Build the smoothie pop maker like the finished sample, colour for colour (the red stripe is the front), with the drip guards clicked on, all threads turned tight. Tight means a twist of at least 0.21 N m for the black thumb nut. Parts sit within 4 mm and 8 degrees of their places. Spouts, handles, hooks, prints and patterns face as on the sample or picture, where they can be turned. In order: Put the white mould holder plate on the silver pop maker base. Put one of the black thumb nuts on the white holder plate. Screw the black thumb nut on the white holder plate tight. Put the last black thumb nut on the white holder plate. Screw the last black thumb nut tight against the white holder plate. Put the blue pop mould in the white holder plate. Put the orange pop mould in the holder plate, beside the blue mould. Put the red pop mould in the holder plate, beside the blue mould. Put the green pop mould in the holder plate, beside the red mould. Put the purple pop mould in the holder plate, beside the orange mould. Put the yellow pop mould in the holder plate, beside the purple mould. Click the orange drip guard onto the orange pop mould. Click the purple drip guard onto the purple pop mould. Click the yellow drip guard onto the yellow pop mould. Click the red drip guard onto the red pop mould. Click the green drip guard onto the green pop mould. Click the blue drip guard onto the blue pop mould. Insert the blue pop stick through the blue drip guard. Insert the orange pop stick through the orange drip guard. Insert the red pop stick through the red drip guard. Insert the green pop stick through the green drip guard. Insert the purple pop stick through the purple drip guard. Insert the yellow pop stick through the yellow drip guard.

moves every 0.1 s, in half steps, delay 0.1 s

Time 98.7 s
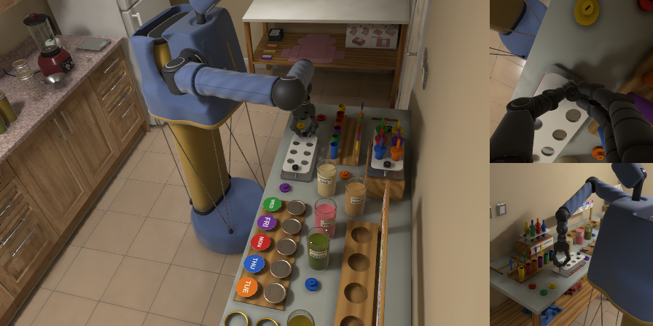C543 R537828650500600500599500512018t500479677i515520678m485520678e514699554

hold
R499500503500498500500t500509496i500491497m500494498
R499500503500492500500t500504499i500497499m500498499
R499500503500466500500t500499500i500501500m500501500
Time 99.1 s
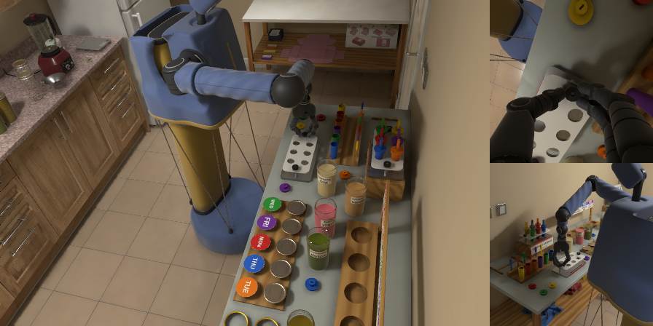C543 R537828650500600500599500512019t500479677i515520678m485520678e514699554

R501500502500438500500t500498500i500502500m500502500e500486504
R501500502500416500500t500497500i500503500m500503500
R501498502500406500500t500496500i500504500m500504500
R500498500500404500500t500496500i500503500m500504500e498482505
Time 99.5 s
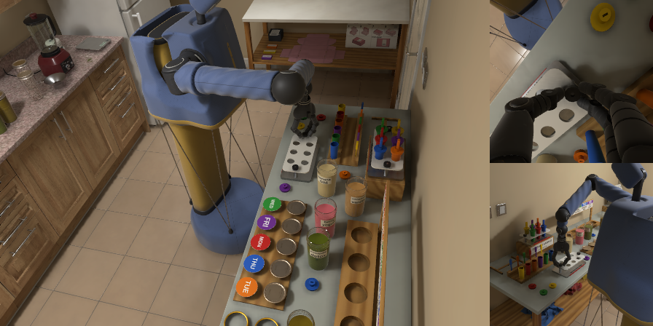C543 R537828650500600500583500556025t500475677i515523678m485522678e514696555

R500498500500406500500
R503498501500404500500t500499500e500478509
R503498503500404500500
R502498504500404500500
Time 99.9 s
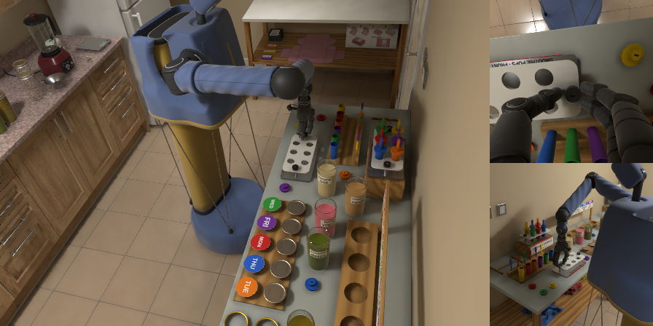C543 R538828649500600500526500596031t500472677i515525678m485526678e515691557

R501498502500402500500e500480509
R501496502500400500500
R502496504500400500500
R500498504500400500500e501484508
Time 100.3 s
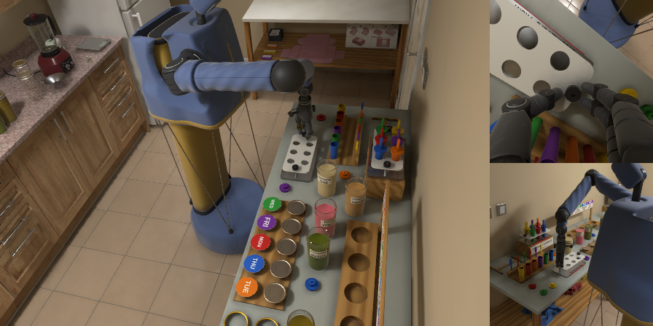C543 R538828649500600500448500585031t500472677i515525678m485526678e515687560

R502498504500400500500e500476511
R501498506500400500500
R500500504501400502500e500480511
R500498504503400501500
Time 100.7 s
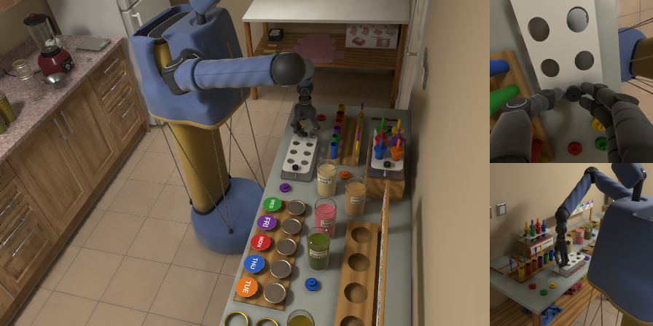C543 R538828650500600500407500537031t500472677i515525678m485526678e516682563

R500496504502400499500e499478512
R498498505500400500500
R498498505500400500500e500478515
R498498505502400499500
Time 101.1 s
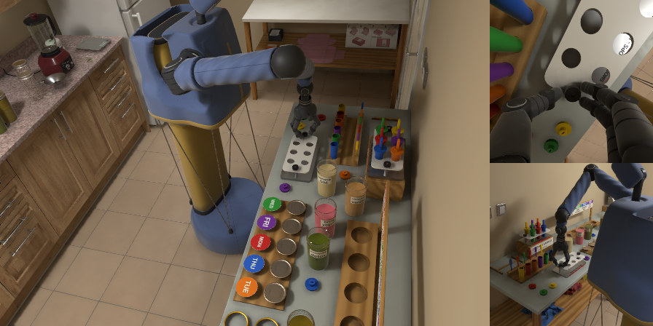C543 R538828651500600500410500456031t500472677i515525678m485526678e516677567

R497498503500400500500e499478513
R497498503500400500500
R499496503500400500500e500476515
R496498502502400499500
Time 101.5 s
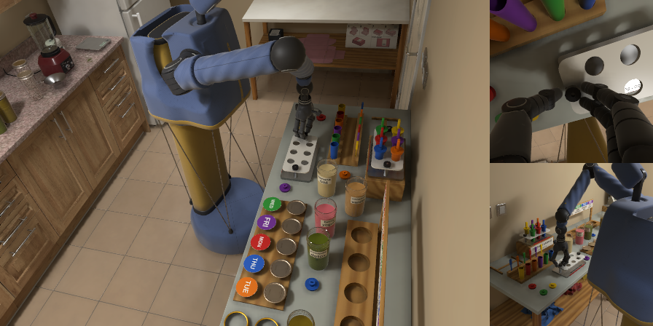C543 R538828651500600500454500411031t500472677i515525678m485526678e516672571

R496498502500400500500e498478516
R496498502500400500500
R499498503500400500500e499476518
R499498503501400502500
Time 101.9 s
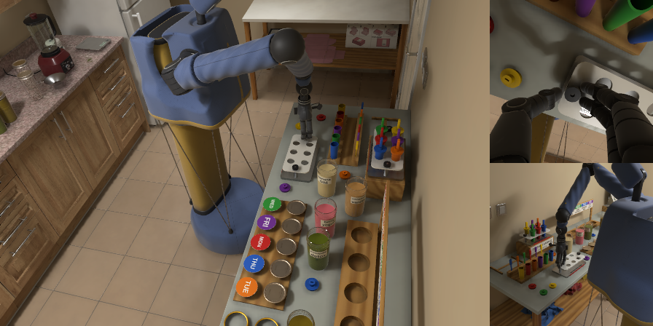C543 R538828651500600500535500406031t500472677i515525678m485526678e516667575

R498498501500400500500e499478518
R496498502502404499500
R498496501500416500500
R497498499500432500500e499486512
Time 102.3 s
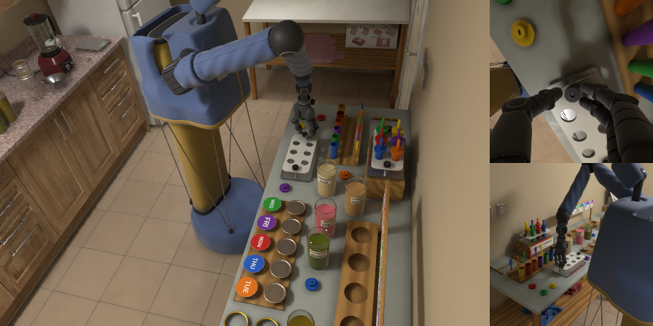C543 R537828651500600500583500444031t500472677i515525678m485526678e516662579

R498498501500462500500
R499498503
hold
hold
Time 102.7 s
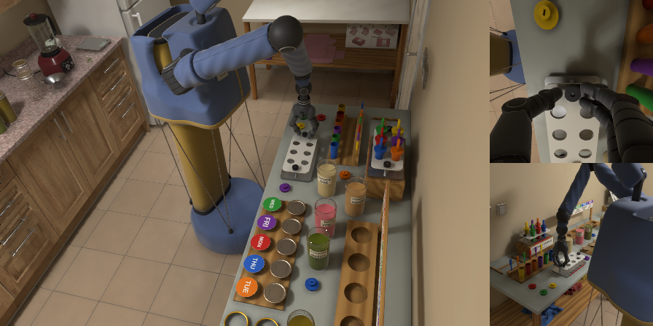C543 R537828650500600500594500465031t500472677i515525678m485526678e516661580

Rt500506500i500495500m500494500
R499498503500508500500t500513500i500488500m500487500
R500498504500534500500t500504498i500497499m500497499
R500498504500562500500t500507497i500495498m500495498
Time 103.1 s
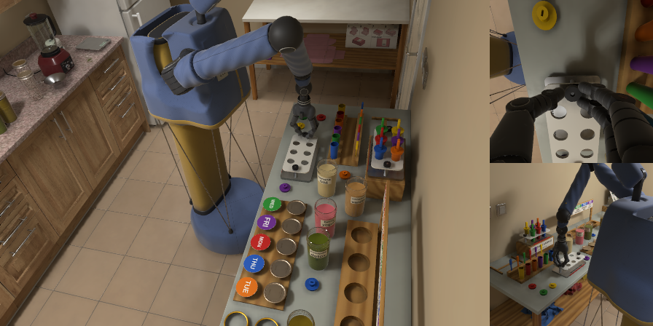C543 R537828650500600500590500456020t500478678i515521679m485520679e515662579

R500500504500582500500t500511494i500492496m500493496e501522482
R502498504498594501500
R502496504498598501500t500511496m500492497
R502498504498600501500e501526478
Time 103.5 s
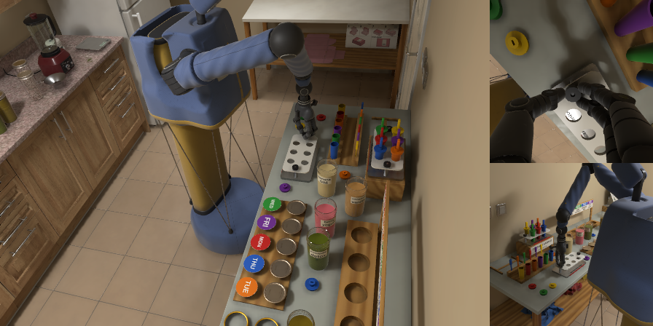C543 R537828651499600500536500407019t500479676i515520678m485520677e516667575

R502498504499600498500
R503496503499598498500i500492498m500493498
R503496501500598500500e498526477
R503498501498600501500
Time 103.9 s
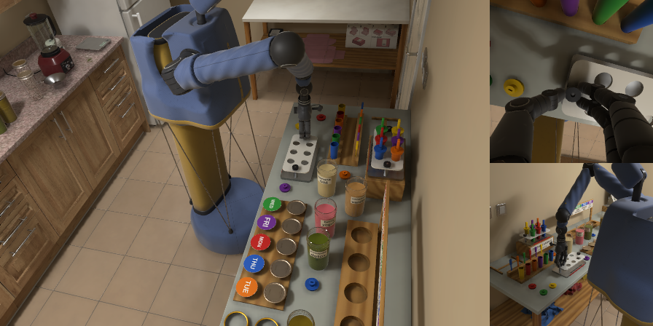C543 R538828651500600501473501404019t500478676i515520678m485520678e516672570

R503498501498600501500e501526482
R501498502498598501500
R501498502499600498500e498524481
R500498500499600498500
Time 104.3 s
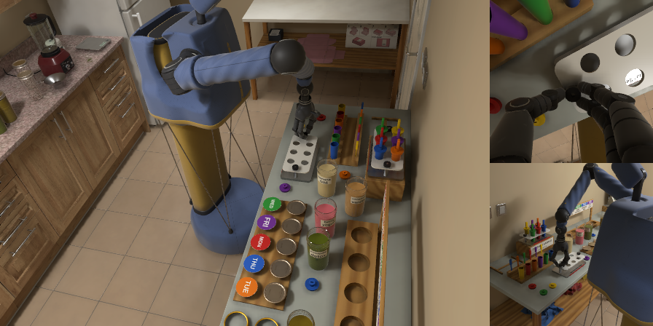C543 R538828650500600500415500447019t500479676i515520678m485520678e516677567

R500498500498598501500
R500498500498598501500e499524483
R500498500498600501500
R498498501500600500500e496524482
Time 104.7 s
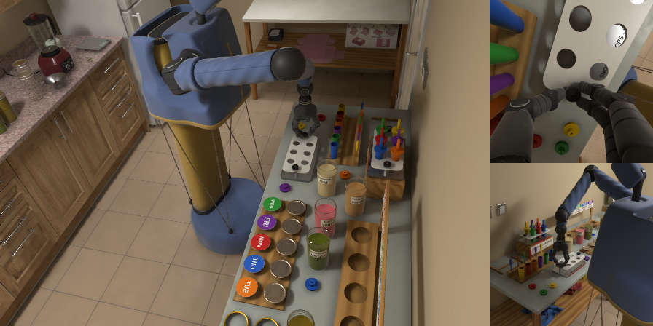C543 R539828650499600500403499526019t500479676i515520678m485520678e516682563

R498498501500600500500
R498498501497598499500
R498498501498598501500e498524486
R498498501500600500500
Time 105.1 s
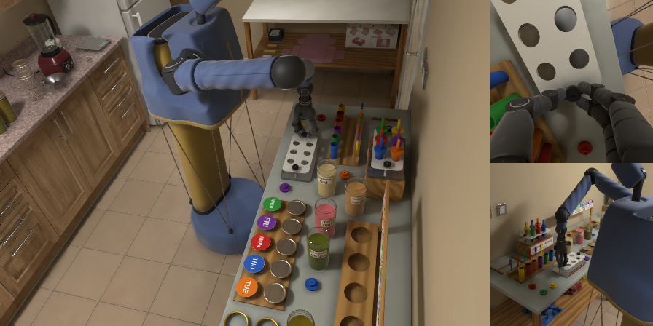C543 R538828650500600500437500578019t500479676i515520678m485520678e515687560

R496498502500600500500e495524483
R496498502498600501500
R497498503498598501500
R497498503497598499500e498522486
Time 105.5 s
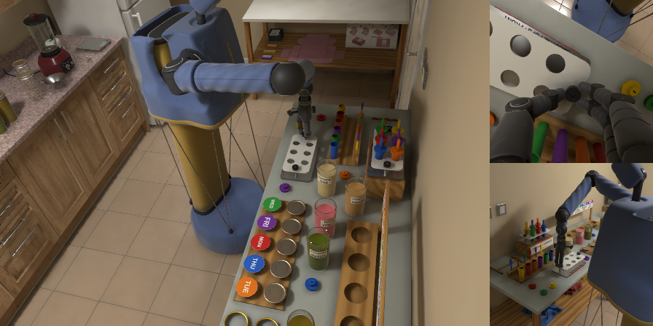C543 R538828649499600500505500600019t500479676i515520678m485520678e515692557

R497498503497600499500
R497498503500600500500i500491497e497520493
R497498503500600500500
R498498505500600500500
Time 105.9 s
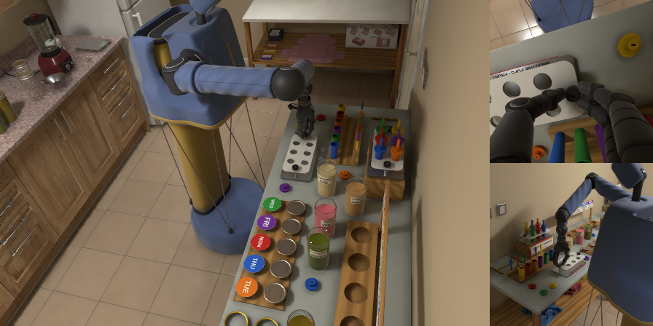C543 R537828649500600500571500571019t500479676i515520678m485520678e514696555

R498498505498592501500e500522491
R498498505498580501500
R500498504497558499500
R500498504499528498500
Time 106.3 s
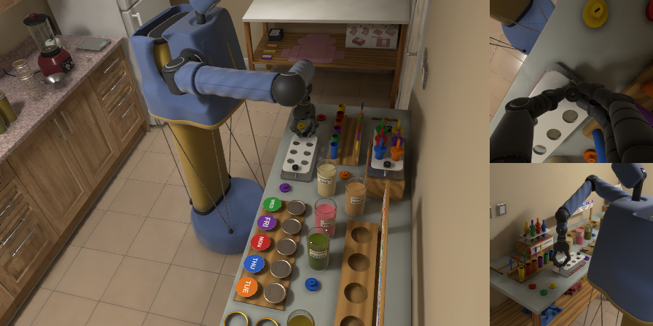C543 R537828650500600500598500518019t500479676i515520678m485520678e515700554

hold
R499498503500500500500
hold
Rt500506498i500495498m500496498
R499496503500498500500t500501500i500499500m500499500
R501496502500484500500t500499500i500501500m500501500e496494495
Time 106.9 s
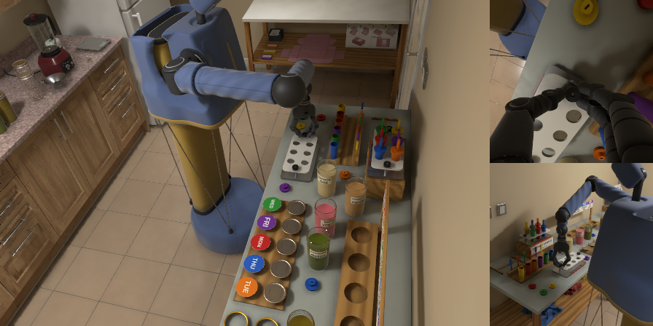C543 R537828650500600500598500517019t500478676i515520678m485520678e514700554

R501496502500454500500t500497500i500503500m500503500
R501498502500428500500t500497500i500504500m500504500e498486501
R501498502500412500500
R501498502500404500500e499478507
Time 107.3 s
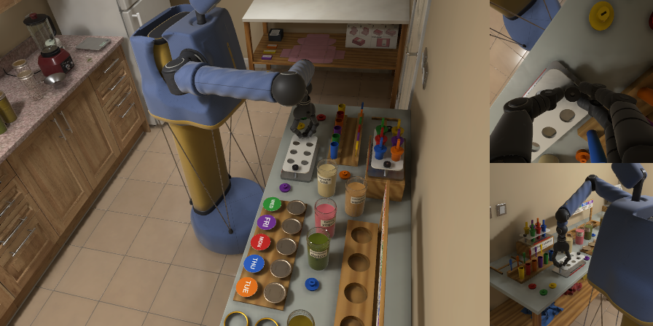C543 R537828650500600500585500553026t500475677i515524678m485523678e515697555

R500498500500402500500t500499500m500501500
R500496500500402500500m500501500
R501496502500400500500t500499500e499480507
R502498504501400502500m500501500
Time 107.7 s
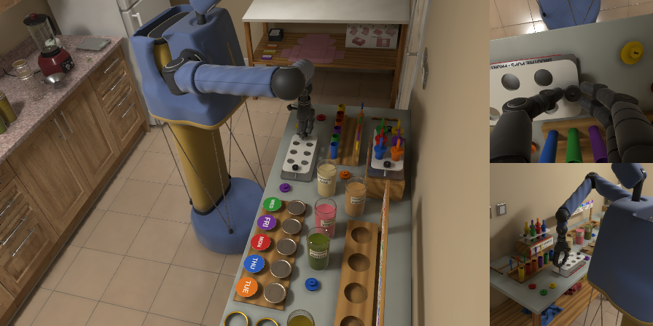C543 R538828649500600500529500596028t500474677i515525678m485525678e515692557

R502498504500400500500e500478511
R503498503500402500500i500501500
R502498504500402500500
R501498502500400500500e500482509
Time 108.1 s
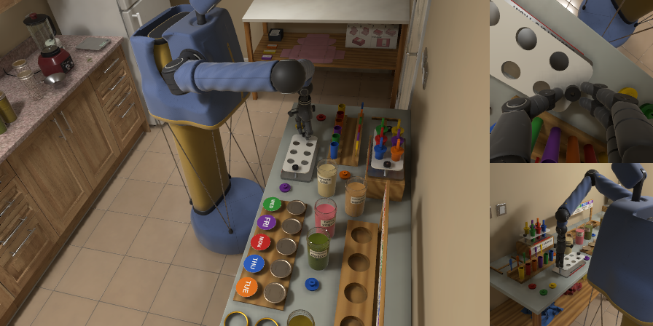C543 R538828650500600500450500586029t500473677i515525678m485525678e515688559

R499498503500400500500
R501498506500402500500e501476513
R500498504500402500500
R500498504500400500500e500478511
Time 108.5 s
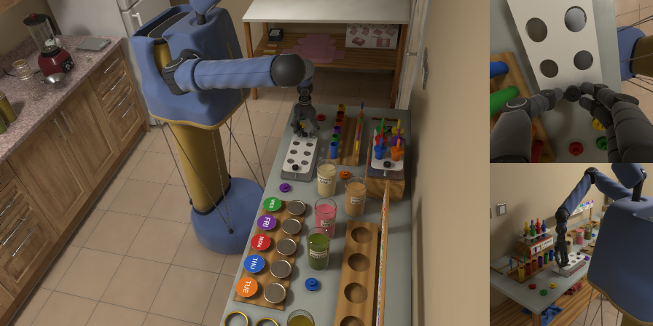C543 R539828650500600500405500531030t500473677i515526678m485525678e516682563

R500498504501400502500
R498498505501402502500e500480511
R498498505502402499500
R498496505502400499500e498474514
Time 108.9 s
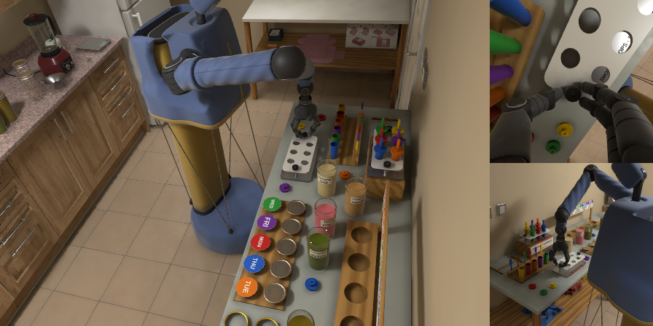C543 R538828650500600500409500459030t500473677i515526678m485525678e516678566

R497498503500402500500
R497498503500402500500
R499498503500402500500e499480512
R499498503502400499500
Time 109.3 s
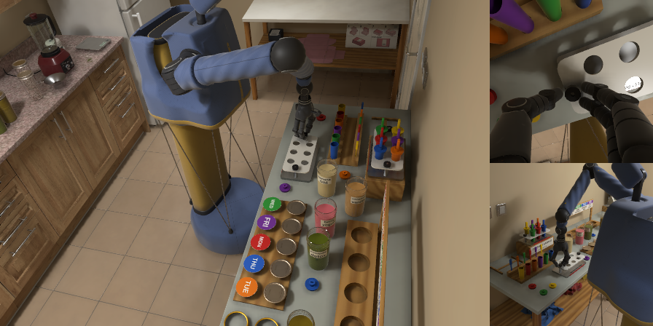C543 R538828651500600500459500409030t500473677i515526678m485525678e516673570

R497498503502400499500e498478516
R496496502500402500500
R496496502500402500500
R497498503501400502500e499480518
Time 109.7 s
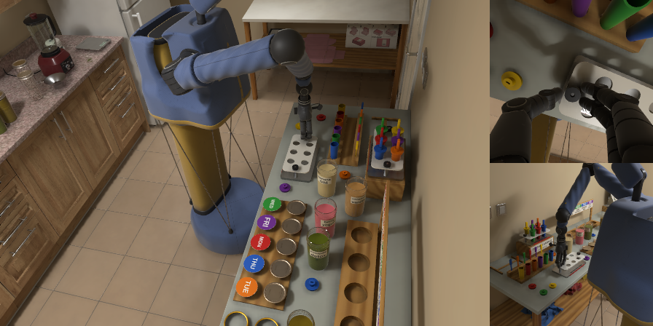C543 R538828651500600500521500402030t500473677i515526678m485525678e516668574

R498498501500400500500
R498498501500402500500
R498498501500414500500e499484513
R498498501500428500500
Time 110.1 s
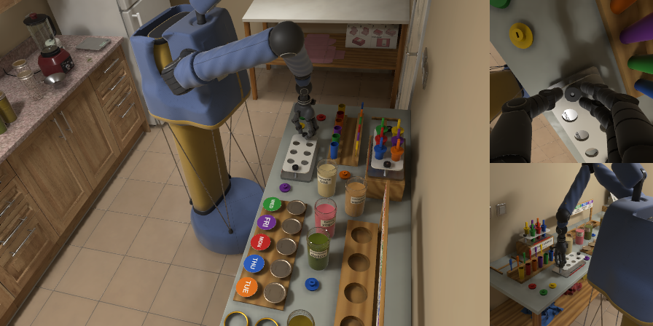C543 R537828651500600500580500441030t500473677i515526678m485525678e516663579

R498498501500454500500
hold
hold
Rt500503500i500497500m500498500
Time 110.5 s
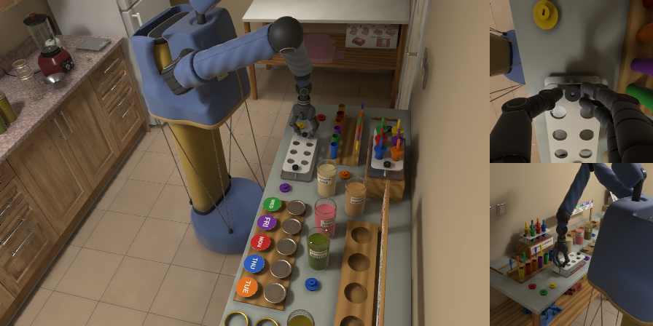C543 R537828650500600500594500465030t500473677i515526678m485525678e516662580

R499498503500508500500t500511500i500488500m500489500
R500498504500532500500t500512500i500488500m500488500
R500498504500562500500t500501499i500499499m500500499e500514485
R502500504500584500500t500504497i500498497m500499498
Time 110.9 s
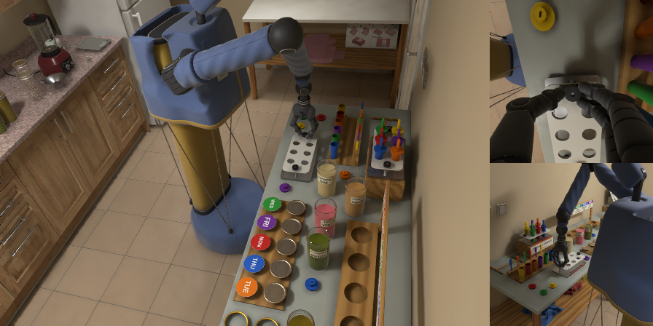C543 R537828650500600500587500450020t500478678i515521680m485520679e516663578

R502500504498594501500t500508495i500494496m500496497
R502498504498598501500t500511495i500493497m500493497e501524478
R502498504497600499500t500511496i500492498m500492498
R501496502499600498500
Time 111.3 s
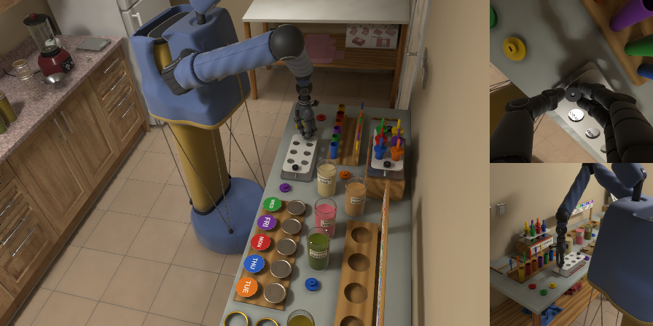C543 R538828651499600500527500404019t500479676i515521678m485521677e516668574

R501496502499600498500e498524477
R501498502500598500500
R501498502498598501500e501524482
R501498502498600501500
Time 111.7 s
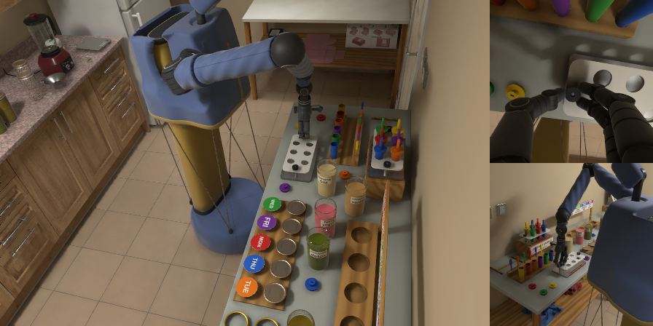C543 R538828651500600500464500407019t500479676i515520678m485520678e516673569

R501498502498600501500e500526480
R500498500500600500500
R500498500499598498500e497526477
R500498500497598499500
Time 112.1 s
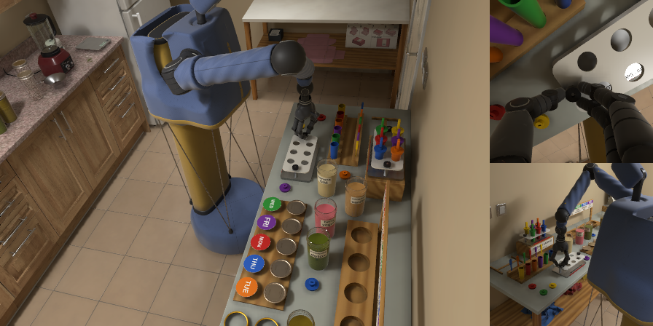C543 R538828650500600500407500463019t500479676i515520678m485520678e516678565

R501498502498598501500e500524485
R501498502500600500500
R498498501500600500500e496524480
R498498501500600500500
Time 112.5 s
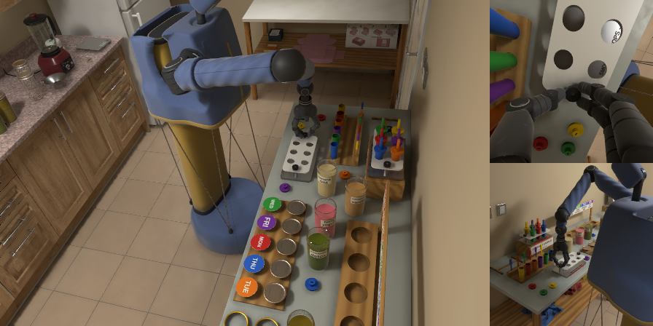C543 R538828650500600501406500534019t500479676i515520678m485520678e515683562

R498498501498598501500e498522486
R498498501498600501500
R497498503497600499500
R497498503497600499500e498522486
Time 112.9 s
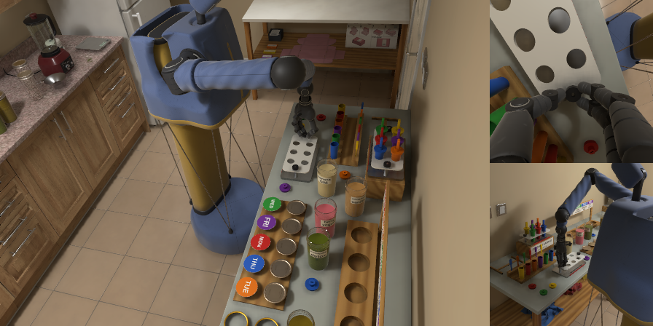C543 R538828649500600500445500583019t500479676i515520678m485520678e515688559

R497498503500598500500
R497498503500598500500e495522485
R497498503500600500500
R497498503498600501500e499520492
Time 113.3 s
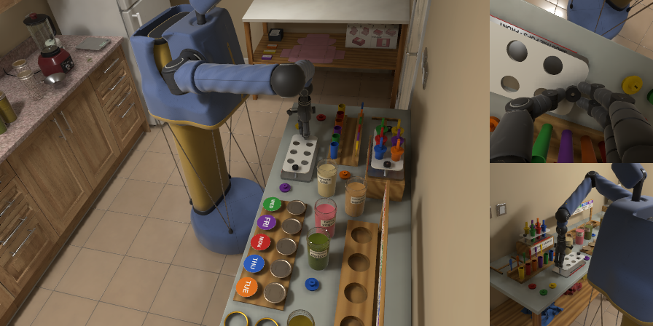C543 R538828649500600500514500599019t500479676i515520678m485520678e514693556

R497498503498598501500
R500498504498598501500
R500498504499600498500e498522490
R500498504499594498500
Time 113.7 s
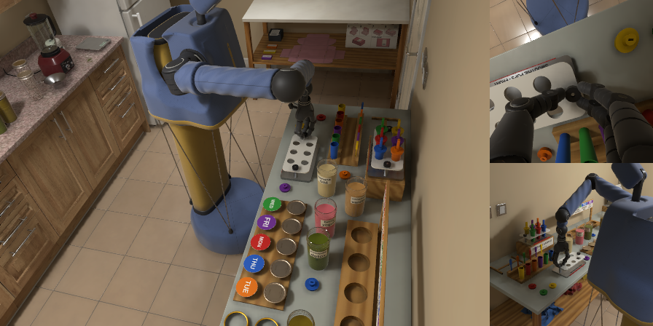C543 R537828650499600500576500565019t500478676i515520678m485520678e514697555

R500498504500580500500
R499498503500558500500
R499498503498528501500
R499498503498508501500
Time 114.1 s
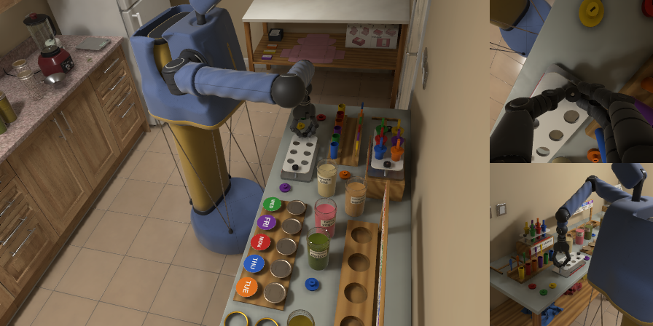C543 R537828650500600500598500518019t500479676i515520678m485520678e514700554

hold
hold
R501498502500498500500t500506498i500496499m500496499
R501498502500492500500t500501500i500499500m500499500
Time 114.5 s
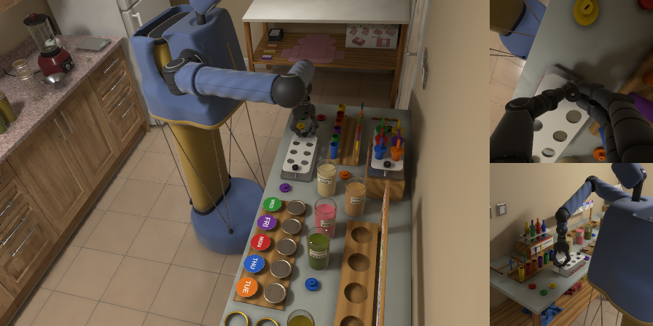C543 R537828650500600500598500517019t500478676i515520678m485520678e514700554

R501498502500468500500t500499500i500501500m500501500e498488501
R500498500500438500500t500498500i500503500m500503500
R501498502500416500500t500497500i500504500m500504500
R501498502500406500500e498484501
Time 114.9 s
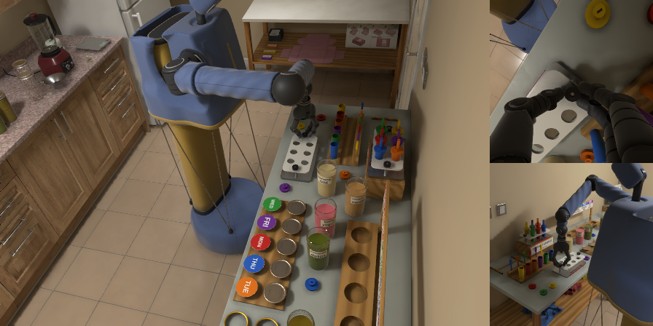C543 R537828650500600500588500547023t500476677i515522678m485522678e515697555

R500498500500402500500
R500498500500400500500m500502500e498480505
R501498502500402500500t500499500i500501500
R502496504500400500500e500476509
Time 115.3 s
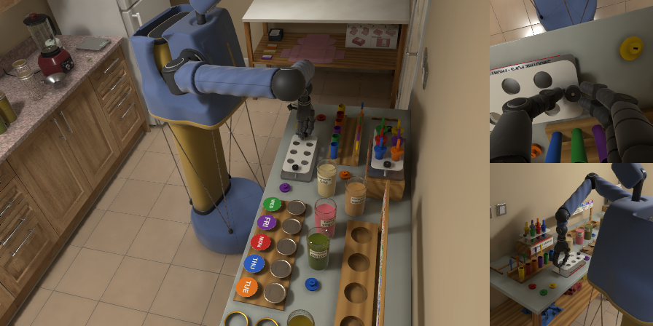C543 R538828649500600500527500596028t500474677i515525678m485525678e515693557

R502498504501400502500
R502498504500402500500
R502498504502402499500e499482507
R502498504500400500500
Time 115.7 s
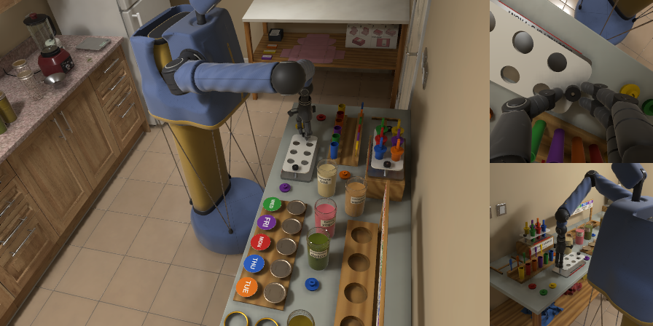C543 R538828650500600500456500590030t500473677i515525678m485525678e515688559

R502498504500400500500
R500498504500402500500e500480509
R499498503500402500500
R500498504500402500500e501478513
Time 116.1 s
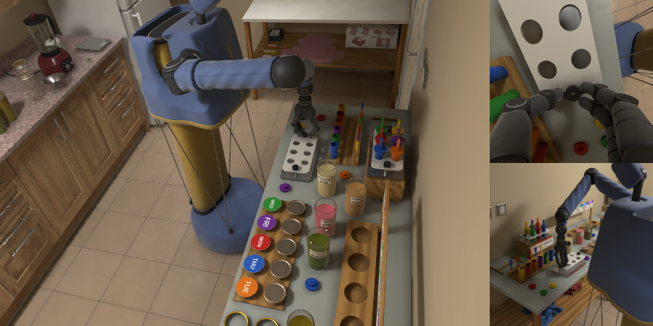C543 R538828650500600500407500538030t500473677i515525678m485525678e516684562

R499498507500400500500
R500496504500400500500e499476513
R497498503501402502500
R497498503500402500500e499478512
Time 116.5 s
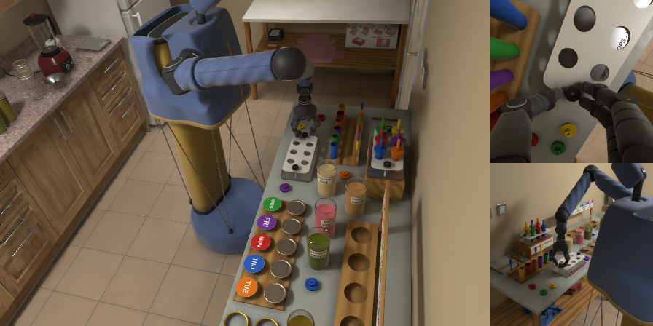C543 R538828650500600500403500474030t500473677i515525678m485525678e516679566

R498498505502402499500
R500498504500402500500e501480513
R499498503500402500500e500476515
R497496503500400500500
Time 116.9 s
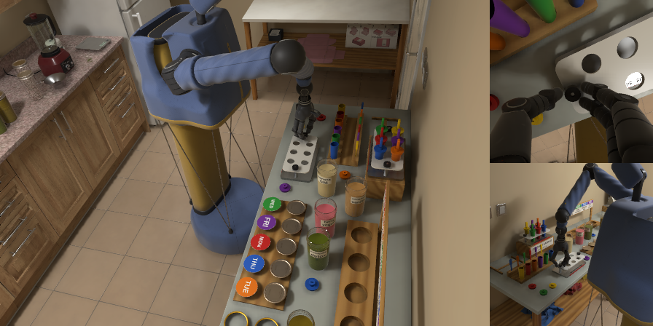C543 R538828651500600500444500417030t500473677i515525678m485525678e516673570

R497498503501400502500e499480512
R496498502501400502500
R498498501502402499500e496476515
R496498502502402499500
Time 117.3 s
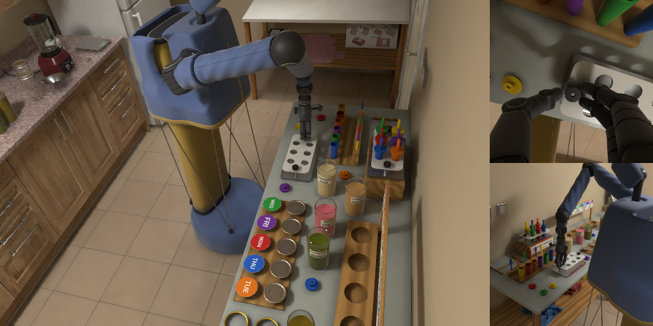C543 R538828651500600500523500403030t500473677i515525678m485525678e516668574

R496496502500402500500
R498496501500400500500e499480518
R498498501500406500500
R498498501500420500500
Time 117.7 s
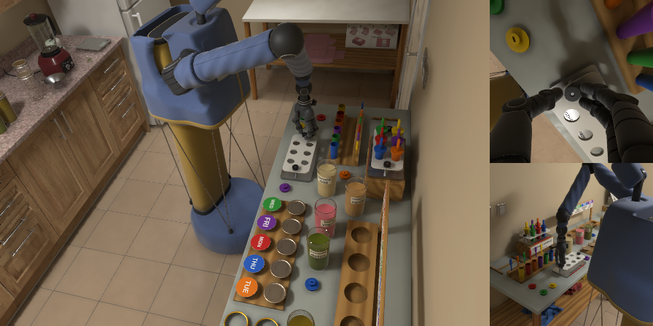C543 R537828650500600500581500442030t500473677i515525678m485525678e516663578

R498498501500444500500
R498498501500472500500
R499498503
hold
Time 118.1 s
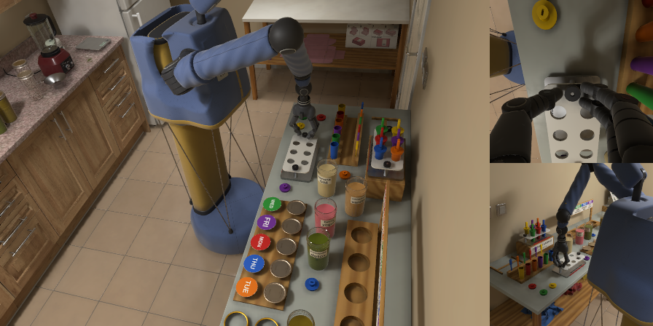C543 R537828650500600500594500465030t500473677i515525678m485525678e516662579

hold
R499498503500502500500t500508500i500492500m500493500
R499498503500508500500t500512500i500488500m500488500e500500500
R499498503500532500500t500505500i500496500m500496500e500506496
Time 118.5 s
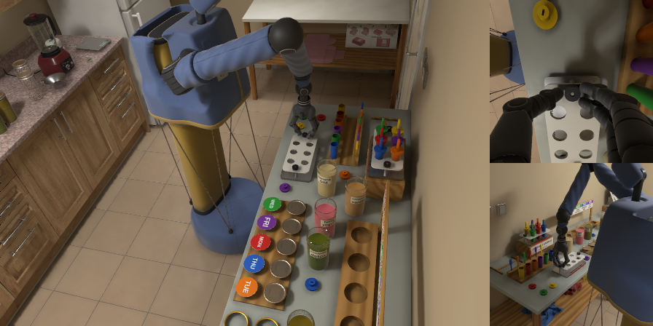C543 R537828650500600500593500463021t500478677i515521679m485521678e516662579

R500498504500562500500t500503498i500498498m500500499
R500500504500584500500t500507495i500495496m500497497
R502500504498594501500t500511495i500491496m500492496e503524481
R502498504498598501500t500510496i500492497m500492497
